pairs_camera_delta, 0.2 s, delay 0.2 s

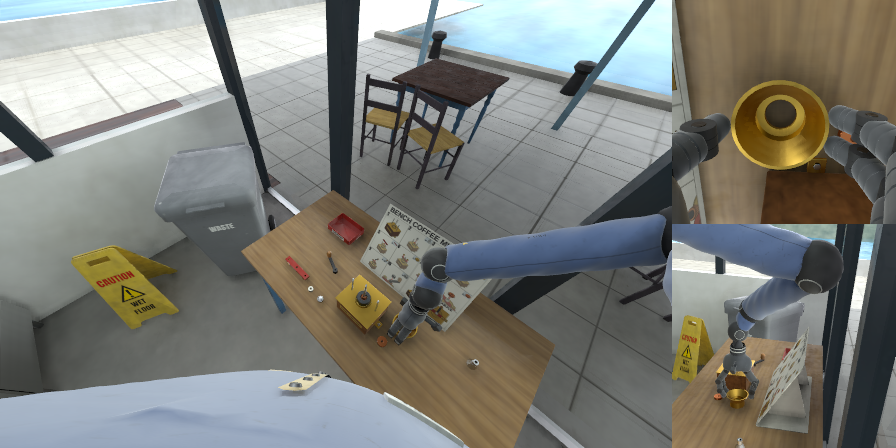R 244 359 856, -1 64 77, -72 53 -45, 87, tips 0 -60 177, 15 49 178, -15 49 178. Camera 946, 0 -64 -77

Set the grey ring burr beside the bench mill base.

position x=-1 y=-15 z=-17 grip=+12 thumb thumb_x=+0 thumb_y=-1 thumb_z=+0 index index_x=+0 index_y=+10 index_z=+0 middle middle_x=+0 middle_y=+10 middle_z=+0
